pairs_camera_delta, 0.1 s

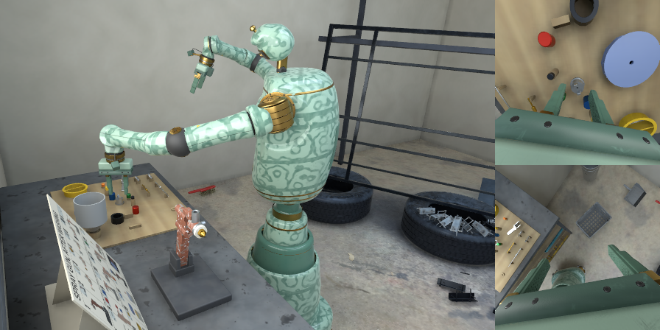R -236 -356 1798, -38 84 39, 15 -36 92, 110. L -476 96 1434, -3 93 37, -100 0 -10, 44. Base. Camera 708, 4 -93 -37

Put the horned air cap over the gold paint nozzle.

R: position x=+0 y=+0 z=+0 | L: position x=-2 y=+13 z=+7 rotation rx=+0.0 ry=+0.2 rz=+0.0 | base forward=+0 left=+0 turn_left=+0.0
